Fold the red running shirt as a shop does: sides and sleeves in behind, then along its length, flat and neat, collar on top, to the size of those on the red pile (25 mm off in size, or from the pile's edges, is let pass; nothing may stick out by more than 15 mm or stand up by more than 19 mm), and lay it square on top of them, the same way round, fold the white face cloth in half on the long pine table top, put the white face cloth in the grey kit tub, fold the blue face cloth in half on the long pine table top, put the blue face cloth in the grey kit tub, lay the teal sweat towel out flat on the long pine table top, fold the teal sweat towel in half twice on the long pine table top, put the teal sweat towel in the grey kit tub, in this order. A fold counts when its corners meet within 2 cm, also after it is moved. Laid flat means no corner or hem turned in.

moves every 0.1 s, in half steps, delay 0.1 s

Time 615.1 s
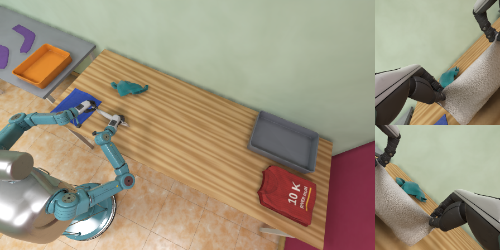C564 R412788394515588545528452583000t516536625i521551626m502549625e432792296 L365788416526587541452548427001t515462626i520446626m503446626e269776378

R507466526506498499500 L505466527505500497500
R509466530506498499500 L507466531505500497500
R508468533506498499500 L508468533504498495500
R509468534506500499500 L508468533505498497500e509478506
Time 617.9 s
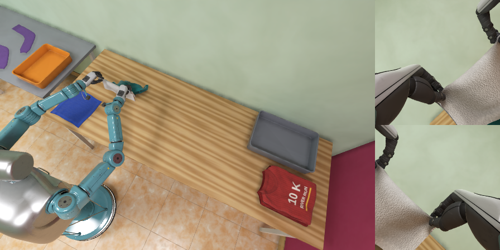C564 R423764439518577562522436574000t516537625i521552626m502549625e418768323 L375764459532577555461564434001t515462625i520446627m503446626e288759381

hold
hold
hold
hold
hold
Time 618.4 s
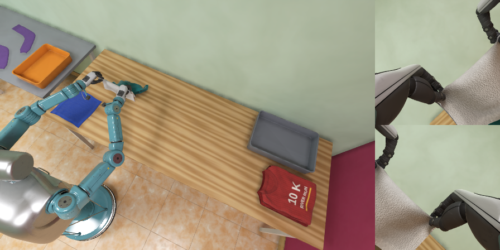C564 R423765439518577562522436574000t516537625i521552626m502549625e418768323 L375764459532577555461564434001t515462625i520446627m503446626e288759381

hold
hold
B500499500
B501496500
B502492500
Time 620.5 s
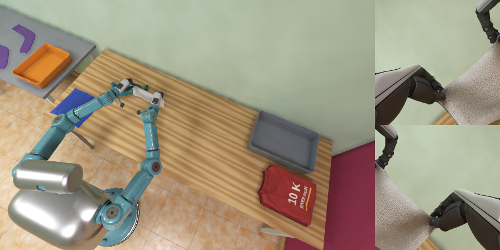C564 R479764428518577562522436574000t516537625i521552626m502549625e475768312 L431764448532577555461564434001t515462625i520446627m503446626e344759370

B513438500
B514436500
R502500499 B514435500
B515433500
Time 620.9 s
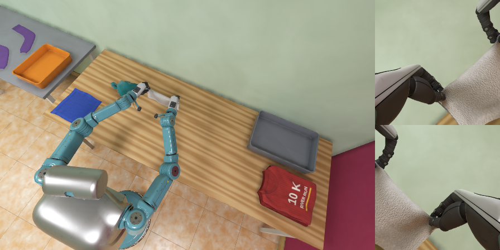C564 R506764422518577562522436574000t516537625i521552626m502549625e502768307 L458764443532577555461564434001t515462625i520446627m503446626e371759364

B515431500
B515430500
B515429500
B516428500
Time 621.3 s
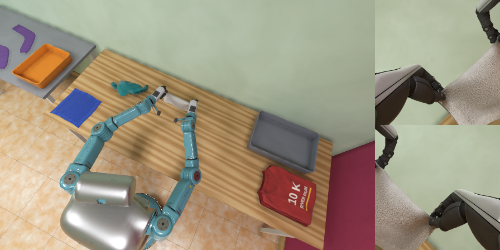C564 R533765417518577561522436574000t516537625i521552626m502549625e532768301 L485764438532577555461564434001t515462625i520446627m503446626e402759358

B516427500
B516427499
B516426500
B516426500
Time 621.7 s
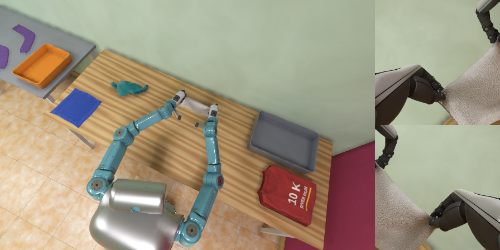C564 R569765410518577561522436574000t516537625i521552626m502549625e564768294 L521765431532577555461564434001t515462625i520446627m503446626e434759352

B516426500
B516426500
B516427500
B516428500
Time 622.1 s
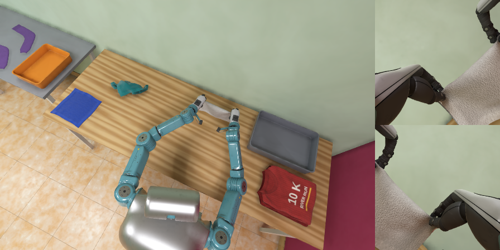C564 R598765404518577561522436574000t516537625i521552626m502549625e597768288 L549764425532577555461564434001t515462625i520446627m503446626e466759345

B516428500
B516429500
B515430500
B515432500
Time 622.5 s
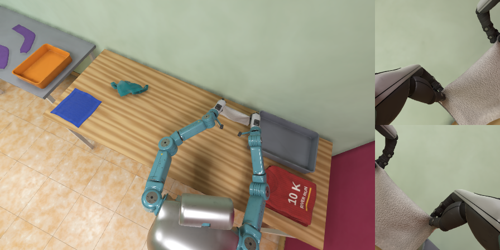C564 R633765397518577561522436574000t516537625i521552626m502549625e628768282 L585764418532577555461564434001t515462625i520446627m503446626e498759339

B514433500
B514435500
B514437500
B513439500
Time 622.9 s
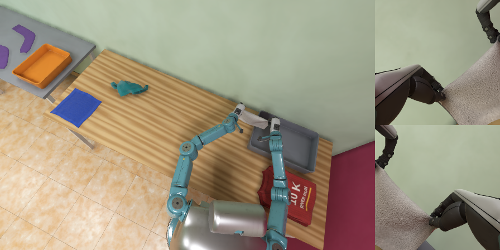C564 R659765392518577561522436574000t516537625i521552626m502549625e658768276 L611765413532577555461564434001t515462625i520446627m503446626e528759333

B513441500
B512443500
B512446500
B511449500
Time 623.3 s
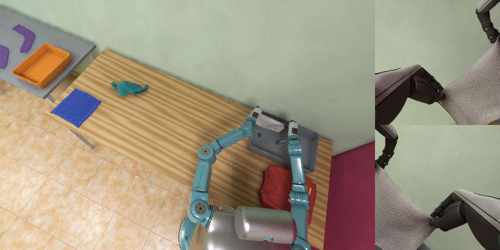C564 R689765386518577562522436574000t516537625i521552626m502549625e684768270 L641764407532577555461564434001t515462625i520446627m503446626e554759328

B511452500
B510455500
B509457500
B508460500
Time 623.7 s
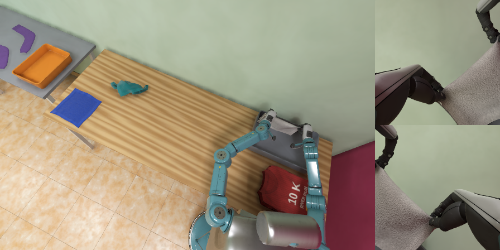C564 R708764382518577562522436574000t516537625i521552626m502549625e706768266 L660764403532577555461564434001t515462625i520446627m503446626e575759324

B508464500
B507468499
B507471500
B506474500
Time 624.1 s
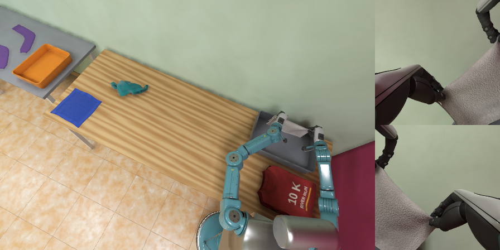C564 R725764379518577562522436574000t516537625i521552626m502549625e722768263 L677764399532577555461564434001t515462625i520446627m503446626e592759321

B505478500
B504482500
B503485500
B502489500
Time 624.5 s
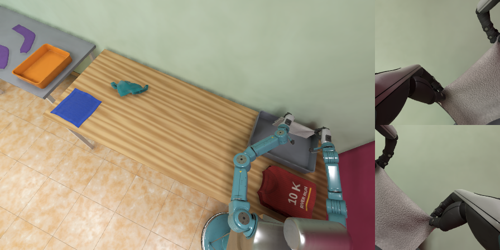C564 R736765376518577561522436574000t516537625i521552626m502549625e732768261 L688764397532577555461564434001t515462625i520446627m503446626e602759319

B501493500
hold
hold
hold
